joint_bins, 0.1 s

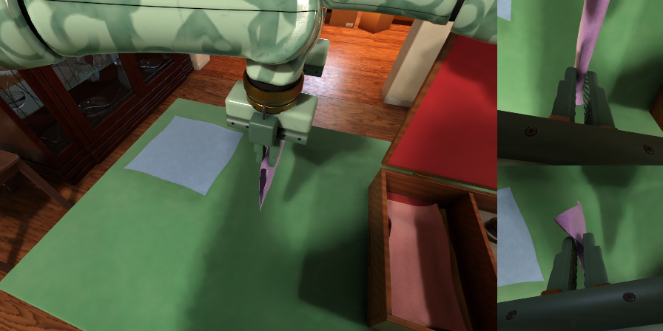R joints 121 20 -108 69 -106 102 -140, 622 -140 202, 7 -4 -100, -42 -91 1, 9. L joints 120 3 -95 92 134 -101 95, 452 -65 204, 8 -2 -100, -42 -91 -1, 10. Torso joints 237. Base. Head -6 49. Camera 189 -8 488, 66 -6 -75, -10 -100 0

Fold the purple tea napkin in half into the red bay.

129 127 131 132 131 131 132 13 132 134 128 137 134 127 131 14 128 128 128 128 128 128
